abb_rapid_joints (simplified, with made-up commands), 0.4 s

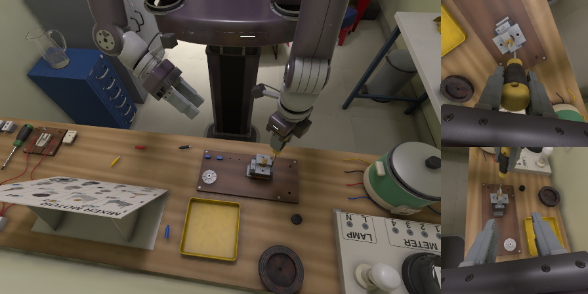R joints 3 -6 69 93 85 50 2, 398 -38 324, 25 75 -62, 92 1 38, 50. L joints -1 23 36 97 -1 24 50, 421 186 240, 1 0 -100, -76 65 0, 33. Torso joints 874. Base. Camera 739 89 738, -49 -10 -87, -14 99 -4
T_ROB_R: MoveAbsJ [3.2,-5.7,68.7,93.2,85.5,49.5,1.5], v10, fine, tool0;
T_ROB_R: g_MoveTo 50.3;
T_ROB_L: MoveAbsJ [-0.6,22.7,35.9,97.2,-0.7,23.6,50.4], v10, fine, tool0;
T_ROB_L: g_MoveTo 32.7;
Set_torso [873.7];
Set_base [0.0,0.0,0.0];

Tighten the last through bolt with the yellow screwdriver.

T_ROB_R: MoveAbsJ [3.3,-5.8,68.7,93.3,85.4,49.6,1.5], v10, fine, tool0;
T_ROB_L: MoveAbsJ [-0.6,22.5,36.3,97.6,0.6,22.8,-1.6], v10, fine, tool0;
T_ROB_L: g_MoveTo 0.1;
